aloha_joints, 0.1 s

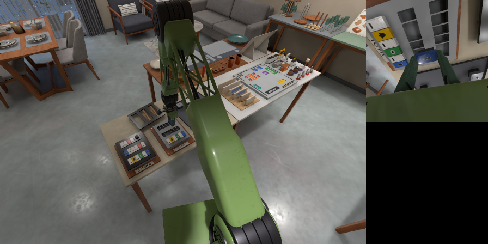R joints -9 58 111 -2 11 77, 794 117 92, 0 -1 -100, 91 41 0, 44. Torso joints 869. Head -11 49. Camera 17 180 987, 65 -12 -75, -18 -98 0
[-0.161, 1.010, 1.937, -0.032, 0.195, 1.337, 0.42, 0.869, -0.184, 0.854]

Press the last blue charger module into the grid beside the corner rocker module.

[-0.222, 1.000, 1.995, -0.043, 0.147, 1.428, 0.35, 0.868, -0.185, 0.854]
